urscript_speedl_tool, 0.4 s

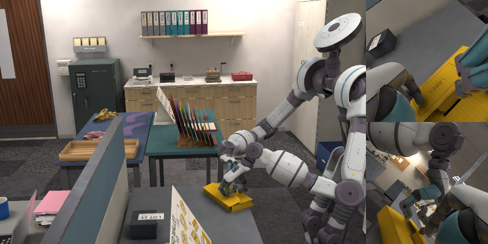R 217 844 1732, -18 73 -66, 8 -66 -75, 16, tips 21 32 152, 23 84 155, 9 54 93. L 229 866 1628, 9 100 2, 96 -9 25, 28, tips 25 -25 133, 24 -92 135, 9 -54 93. Base. Camera 1714, -1 28 96, 100 3 0

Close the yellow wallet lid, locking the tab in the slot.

speedl(in_tool([0.000, 0.000, 0.000, 0.00, 0.00, 0.00]), a=5) # right
rq_move(153) # right
set_thumb([0.000, 0.000, 0.000]) # right
set_index([0.000, 0.000, 0.000]) # right
set_middle([0.000, 0.000, 0.000]) # right
speedl(in_tool([0.003, 0.013, 0.011, 0.00, 0.00, 0.00]), a=5) # left
rq_move(196) # left
set_thumb([0.000, 0.000, 0.000]) # left
set_index([0.000, 0.000, 0.000]) # left
set_middle([0.000, 0.000, 0.000]) # left
set_base([0.000, 0.000, 0.000])
